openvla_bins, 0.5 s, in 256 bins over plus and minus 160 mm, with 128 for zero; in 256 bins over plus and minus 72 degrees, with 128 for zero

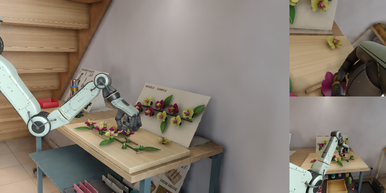R -75 164 1259, -5 98 19, 97 10 -24, 1, tips 22 41 129, 25 67 131, 8 54 76, -13 52 67. Camera 481, 5 -98 -19

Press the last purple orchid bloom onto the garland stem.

127 139 130 128 128 128 1 128 128 128 128 128 128 128 128 128 128 128 128
